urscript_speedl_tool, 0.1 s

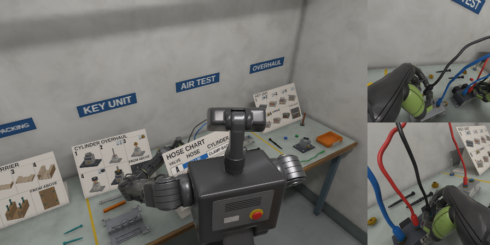R 214 999 1301, -60 63 50, 51 -18 84, 1, tips 22 36 106, 20 58 107, 6 45 63, -10 43 55, -22 42 50. L -22 914 1182, 72 60 35, 36 10 -93, 2, tips 18 -35 106, 19 -57 107, 7 -45 62, -10 -43 56, -22 -41 51. Base. Camera 1055, -2 52 85, 100 5 0

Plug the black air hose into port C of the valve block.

speedl(in_tool([0.091, 0.032, -0.051, -0.02, 0.03, -0.08]), a=5) # right
rq_move(255) # right
set_thumb([0.006, -0.056, 0.049]) # right
set_index([-0.005, 0.052, 0.033]) # right
set_middle([0.000, 0.000, 0.000]) # right
set_ring([0.000, 0.000, 0.000]) # right
set_little([0.000, 0.000, 0.000]) # right
speedl(in_tool([0.000, 0.000, 0.000, 0.00, 0.00, 0.00]), a=5) # left
rq_move(255) # left
set_thumb([0.000, 0.000, 0.000]) # left
set_index([0.000, 0.000, 0.000]) # left
set_middle([0.000, 0.000, 0.000]) # left
set_ring([0.000, 0.000, 0.000]) # left
set_little([0.000, 0.000, 0.000]) # left
set_base([0.000, 0.000, 0.00])
